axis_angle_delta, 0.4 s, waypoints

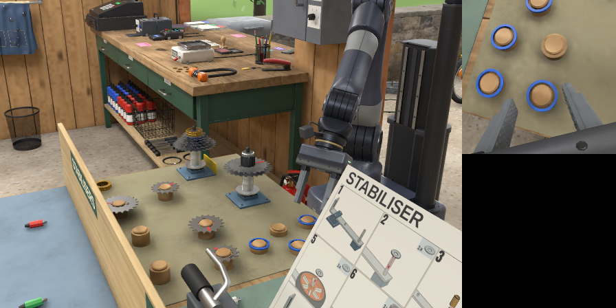R 372 217 934, 48 25 -84, 46 -89 0, 55. Base. Camera 987 1044 1457, -42 -83 -37, -89 45 -1

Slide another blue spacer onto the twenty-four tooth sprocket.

position: 1.2 0.6 -2.7
base: 0.0 0.0 0.0
